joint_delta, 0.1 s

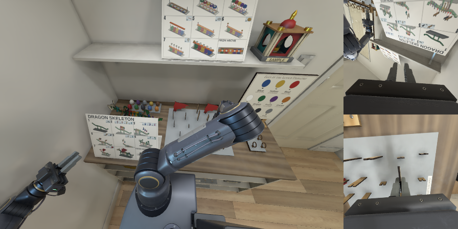R joints -3 -50 -115 86 -40 55 -111, -287 -524 94, 0 1 -100, -2 100 1, 4. L joints -4 78 37 72 45 69 63, 397 -231 271, -56 -82 14, 82 -57 -8, 18. Torso joints 531. Base. Head -86 49. Camera -24 -79 761, 5 -65 -76, -100 -7 0

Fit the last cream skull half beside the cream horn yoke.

R523562545559525504529496 B500500500 E500500
